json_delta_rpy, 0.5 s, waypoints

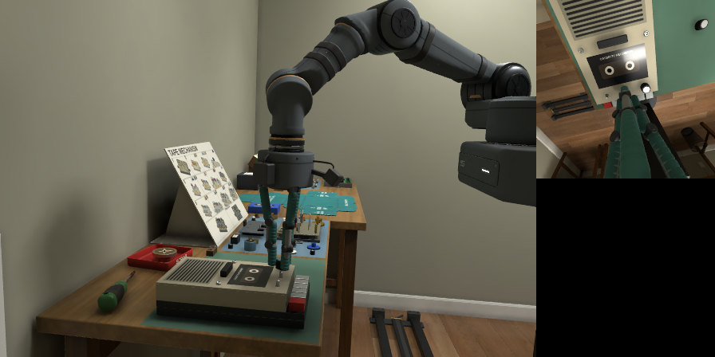R 483 66 97, 1 0 -100, 49 -87 0, 18. Base. Camera 399 845 350, 14 -98 -13, -99 -15 3

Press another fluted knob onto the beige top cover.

{"arm": {"position": {"x": 0.2, "y": -0.8, "z": -9.9}, "grip": 0.07}, "base": {"forward": 0.0, "left": 0.1, "turn_left": 0.0}}
